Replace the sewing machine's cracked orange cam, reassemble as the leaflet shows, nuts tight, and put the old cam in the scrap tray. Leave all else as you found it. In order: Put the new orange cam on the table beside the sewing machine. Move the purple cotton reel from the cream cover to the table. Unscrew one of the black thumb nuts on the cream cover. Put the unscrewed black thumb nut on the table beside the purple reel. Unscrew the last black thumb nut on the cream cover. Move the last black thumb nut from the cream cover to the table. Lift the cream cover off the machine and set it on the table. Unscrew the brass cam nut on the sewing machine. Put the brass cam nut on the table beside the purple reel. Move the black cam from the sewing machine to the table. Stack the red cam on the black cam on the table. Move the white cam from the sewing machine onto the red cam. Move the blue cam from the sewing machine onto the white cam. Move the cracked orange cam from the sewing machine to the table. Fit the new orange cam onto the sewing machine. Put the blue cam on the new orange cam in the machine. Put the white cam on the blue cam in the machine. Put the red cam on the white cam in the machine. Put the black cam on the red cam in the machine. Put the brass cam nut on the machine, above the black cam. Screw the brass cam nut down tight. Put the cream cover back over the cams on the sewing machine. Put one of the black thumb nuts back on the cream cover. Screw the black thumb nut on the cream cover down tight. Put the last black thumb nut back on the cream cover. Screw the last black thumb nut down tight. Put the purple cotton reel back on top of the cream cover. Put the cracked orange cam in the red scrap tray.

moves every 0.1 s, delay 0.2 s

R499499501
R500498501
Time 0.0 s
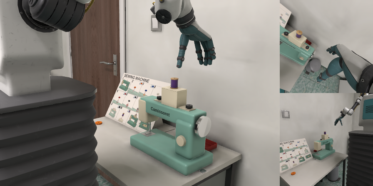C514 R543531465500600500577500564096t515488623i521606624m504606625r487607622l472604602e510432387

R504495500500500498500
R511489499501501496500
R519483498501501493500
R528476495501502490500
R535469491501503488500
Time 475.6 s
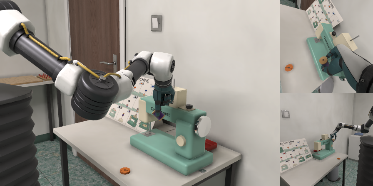C514 R519580494489599498524505597014t515526624i515564625m507545563r490543556l478542551e473541406

R508474507506514513500
R508474508507514513500
R509474509507514512500
R509475509508513512500
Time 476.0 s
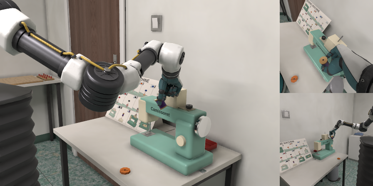C514 R522570497471595510543503590014t515526624i515564625m507545563r490543556l478542551e477536408

R509473509509514512500
R509473510509514511500
R509474511509513511500
R511473514510513510500
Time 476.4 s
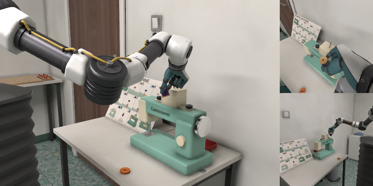C514 R526559502459587528559502581014t515526624i515564625m507545563r490543556l478542551e479533409

R512473516511514510500
R514473520511514509500
R515474522511513508500
R514479523509510506500
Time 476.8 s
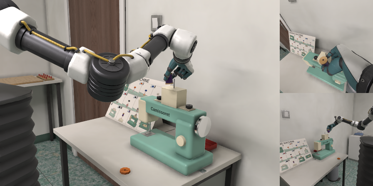C514 R532548509454575549574501568014t515526624i515564625m507545563r490543556l478542551e480533413

R512486521507508504500
R507496514504505502500
R502503506502502501500
R500508501
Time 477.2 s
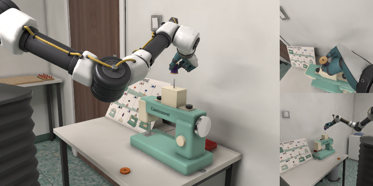C514 R537542518456566561581500559014t515526624i515564625m507545563r490543556l478542551e480537423

R499510499
R498506499
hold
R498498500
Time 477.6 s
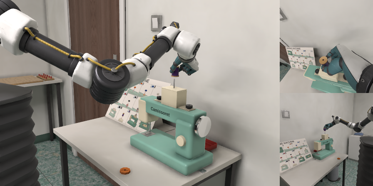C514 R537546518456565562581500559014t515526624i515564625m507545563r490543556l478542551e479538424

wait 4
R498498499
hold
hold
hold
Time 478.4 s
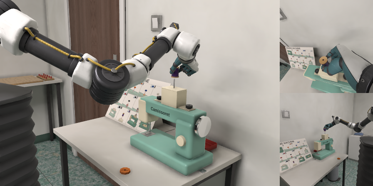C514 R537546518456565561581500559014t515526624i515564625m507545563r490543556l478542551e479538423

R497500499
R496502499
R496503499
R497503500
R498502500
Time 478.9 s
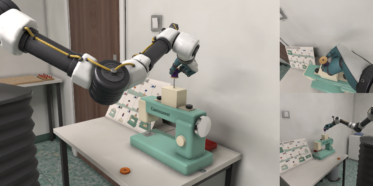C514 R537547518456565562581500559014t515526624i515564625m507545563r490543556l478542551e479538422

R498502500
hold
hold
hold
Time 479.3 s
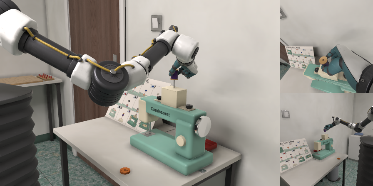C514 R537549518456565562581500559013t515526624i515564625m507545563r490543556l478542551e478539422

R499504500
R499510500
R498515499
R498516499
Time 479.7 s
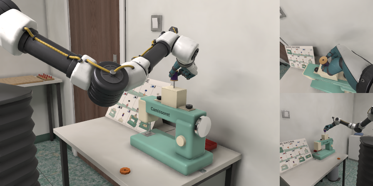C514 R537552518456565561581500559013t515526624i515564625m507545563r490543556l478542551e478540422

R498514500
R498509500
hold
hold
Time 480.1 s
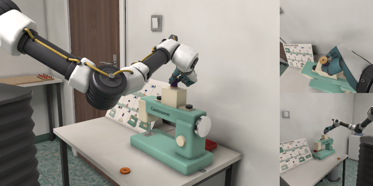C514 R537558518456565562581500559013t515526624i515564625m507545563r490543556l478542551e477542422

hold
R498499500t501507499i501493498
Rt500499500i500499500
Rt500498500i500502500
Rt500496500i500504500
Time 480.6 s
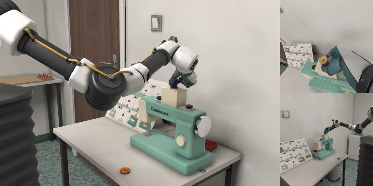C514 R537558518456565562581500559014t515525624i515565626m507545563r490543556l478542551e476542422

Rt500490500i500513500m500500502r500499502l500499501
Rt500489500i500514499m500501504r500497503l501497503
Rt500494500i500509499m500498508r500498506l500499504
Ri500503500m500498508r500499504l500499503
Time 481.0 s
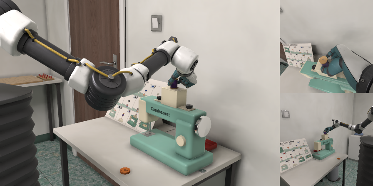C514 R537558518456565561581500559029t515517624i515576626m507545565r490541557l478541552e476542422

Rm500499506l500499506
Rm500500503r500501504
Ri500499500m500500502
Rr500500502
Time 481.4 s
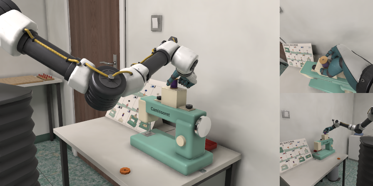C514 R536558518456565561581500559031t515515624i515579626m507544573r490541562l478539558e476542422

Rr500500502
Rr500499501
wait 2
R499494500
R499489500
R498481499
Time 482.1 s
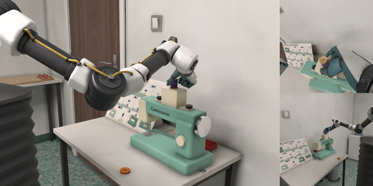C514 R537558518456565562581500559031t515515624i515578625m507543574r490540566l478539559e476542422

R498474499
R498472500
R498476500
R498485500
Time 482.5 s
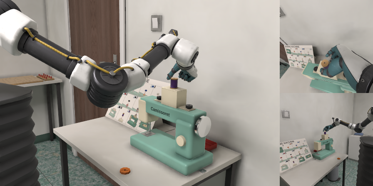C514 R537549518456565562581500559031t515515624i515578625m507543574r490540566l478539559e478539422

hold
hold
R499498500
hold
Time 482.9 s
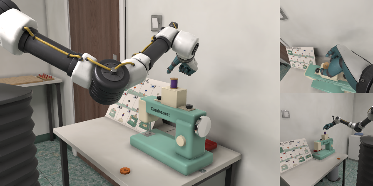C514 R537546518456565561581500559031t515515624i515578625m507543574r490540566l478539559e479538422

hold
Rt500497501i500504501
Rt500489501i500513501
Rt500480500i500522499
Rt500477498i500522497
Rt500483498
hold
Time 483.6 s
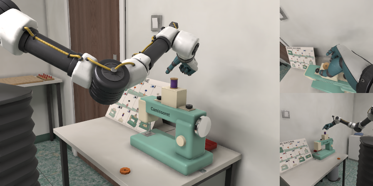C514 R537546518456565562581500559053t515501625i515595626m507543574r490540566l478539559e479538422

hold
hold
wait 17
R491498501499500499500t500506501i500488502
R483498502498500498500t500511501i500482497
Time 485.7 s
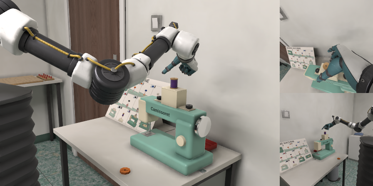C514 R537546518456565562581500559071t515488623i515605623m507543574r490540566l478539559e479538422

R469500501496499497500t500514501i500484496
R458504500494497496500t500512497i500487487
R453513495492496495500t500511491i500495492
R453523491491496494500t500510488i500496493
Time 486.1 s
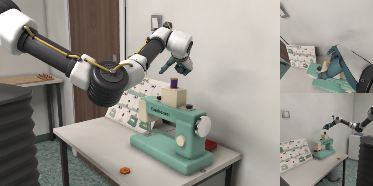C514 R528547518457569558581500559049t515500624i515587621m507543574r490540566l478539559e477539415

R456532486491496493500t500503494
R461536483491496493500t500503494i500500499
R465539481491496493500i500500499
R468540481491496493500
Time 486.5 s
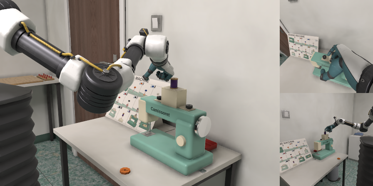C514 R510558513462580547577500563036t515511614i515581612m507543574r490540566l478539559e474537402

R471542481492496492500
R474543481492496492500t500500499
R476545481491496493500
R477546480491496493500
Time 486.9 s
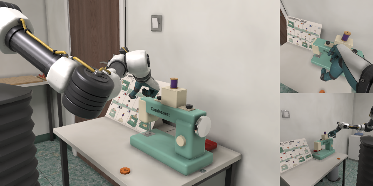C514 R498576504469589535574499567034t515513611i515581611m507543574r490540566l478539559e467541393

R479548480492497493500
R482547480493497493500
R484548481493497494500
R486550481494497494500
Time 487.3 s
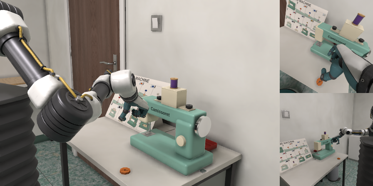C514 R489596495477595523570500571034t515513610i515581611m507543574r490540566l478539559e451556391

R489552482495497494500
R492551484495498494500
R498548489495499495500
R502544493496499496500
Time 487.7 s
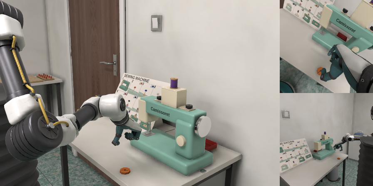C514 R485618487485598514567499574034t515513610i515581611m507543574r490540566l478539559e434566392

R504533497
R503520500499499499500
R502508501
hold
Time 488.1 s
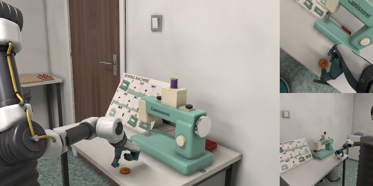C514 R486634483489599510566500575034t515513610i515581611m507543574r490540566l478539559e428571397

hold
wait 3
R500500502
hold
hold
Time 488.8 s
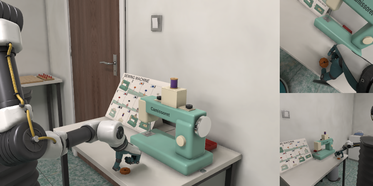C514 R486636484489599510566500575034t515513610i515581611m507543574r490540566l478539559e428572398

hold
R500502501
R500507501
R500511501
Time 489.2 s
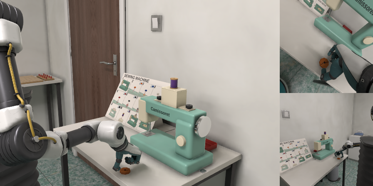C514 R486637484489599509566500575034t515513610i515581611m507543574r490540566l478539559e428572399

R500513501500500499500
R500510502
R500507501
hold
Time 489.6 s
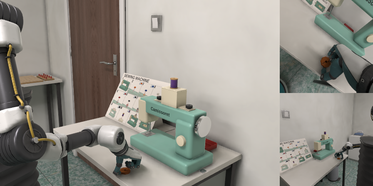C514 R486641484490599510566499575034t515513610i515581611m507543574r490540566l478539559e426573401

hold
Rt500505497i501495496
Rt500506497
hold
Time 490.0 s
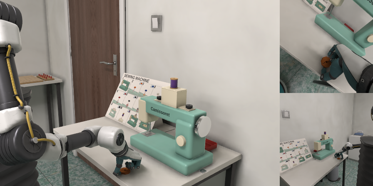C514 R486642484490599509566500575033t516514609i515580610m507543574r490540566l478539559e427573402

Rt501505500i501496500
R499500501t501505500i501495500
hold
Rt500499500i500499500
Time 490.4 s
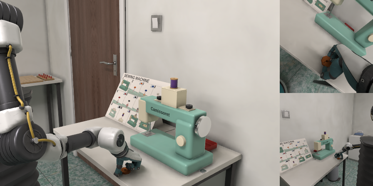C514 R487642484490599509566500575024t516520606i517574608m507543574r490540566l478539559e426574402

Rt500501500i500497499m500500499
Rt500505499i500494498m500500497r500500497l501501498
Rt500507498i501493497l501501497
Rt500507499m500500497r500500497
Rt501508499i501492498m500500497r500500497l501501498
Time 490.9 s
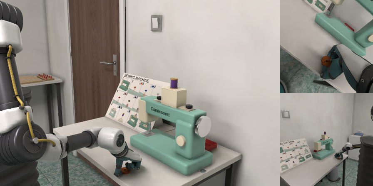C514 R486643484490599509566500575022t516520606i517572607m507543572r490540563l479540557e426574402

Rm500500497r500500497l501500498
Rt501508498m500500497l500500498
Rm500500497r500500497l500500498
hold
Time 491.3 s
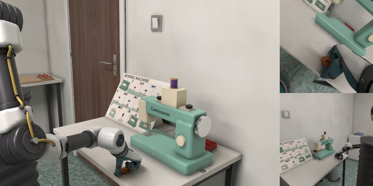C514 R486643484490599509566500575022t517521606i517572608m507543568r490540560l479540555e426574402

R499497501m500500497r500501497l500501498
R499494501
R500487501t500507499i501493498m500501497l500501498
R501481501t500504499i501495499r499501499
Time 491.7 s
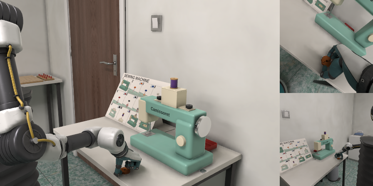C514 R486642484490599510566500575022t517521606i517572608m507543565r490541557l479541552e426574401

R505472504t499503499i500496499m500501499r499502500
R510463507499501500500m500500501
R515455510499501499500r500501501l500500501
R517450513499501499500i501496499m500500502
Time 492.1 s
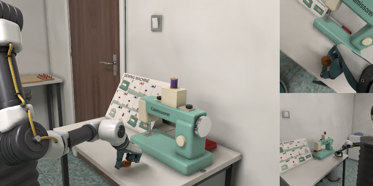C514 R489631485490599509566500575022t517521607i517572608m507544563r490542557l478541551e431571398

R517447513498501499500
R517446513498502499500
R516446513498502498500
R516445513i500495498
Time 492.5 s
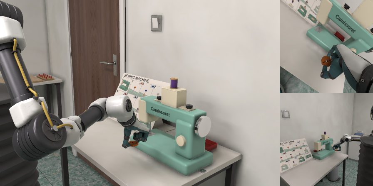C514 R496610490492599508568500574022t516521606i517572608m507544565r490543558l478541552e444565398

R515446513498501498500m500500499
R516446513498502498500
R515446513498502498500
R515446512498502498500
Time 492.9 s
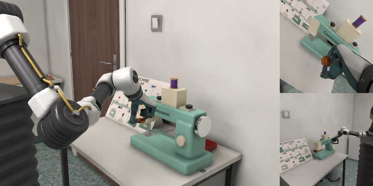C514 R503588495495600505569500572022t516521606i517572608m507545564r490543558l478541552e457559403

R514445512498502498500
R515445511498502498500
R516446510
R516446510498501499500
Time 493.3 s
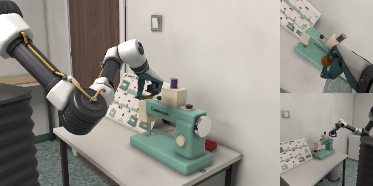C514 R510566500498600503572499570022t516521606i517572608m507544564r490543558l478541552e466554414

R516448509498501498500
R515451509t500504499
R513459507499501499500r500500499
R508471505l501500499
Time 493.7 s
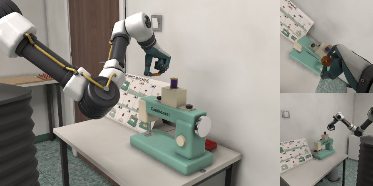C514 R517545503500600501572500569022t516521606i517572608m507544564r490543558l478541552e472549431

R504484503
R501493501
hold
R498497499
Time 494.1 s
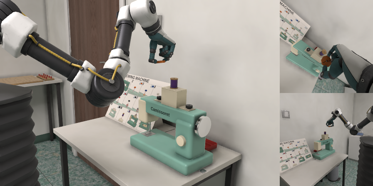C514 R520537505500600500573500568022t516521606i517572608m507544564r490543557l479541551e474546440

hold
R498498500
B499499501
B498497503
